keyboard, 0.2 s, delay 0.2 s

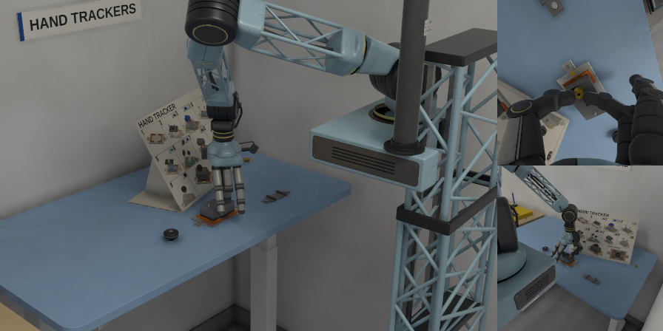R -72 882 1947, 0 100 0, 22 0 -98, 10, tips 0 -20 158, 30 96 176, 0 14 161, -30 108 170. Base. Camera 1791, 0 38 93, 100 0 0

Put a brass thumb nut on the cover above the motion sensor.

> d1 r2 q13 z4 thumb 0 -2 0 middle 0 1 0
